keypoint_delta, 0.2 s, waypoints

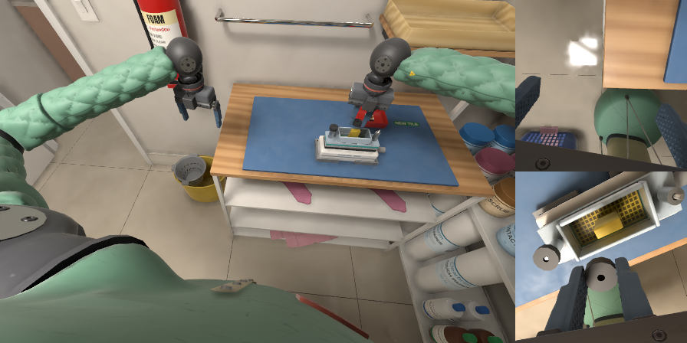R 328 495 542, 0 100 0, 95 0 -30, 28. L -185 497 553, 0 100 0, 96 0 -29, 110. Base. Camera 695, 0 82 57, 100 0 0

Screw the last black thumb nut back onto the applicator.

R553496507509501483494501515 L500500500 B500500500
